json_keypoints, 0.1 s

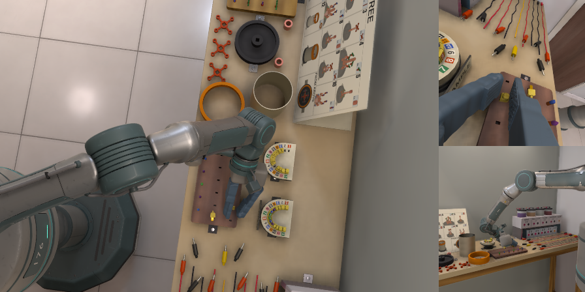R 603 137 35, -10 -80 -59, -99 1 16, 15. Base. Camera 559 135 1301, 0 13 -99, 99 13 1
{"arm": {"points": [615.5, 233.1, 105.7, 620.6, 136.9, 32.0, 585.7, 137.2, 37.6]}, "base": [0.0, 0.0, 0.000]}

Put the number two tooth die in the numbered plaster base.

{"arm": {"points": [615.7, 233.0, 104.3, 621.0, 136.8, 30.5, 586.0, 137.2, 36.1]}, "base": [0.0, -0.2, 0.000]}
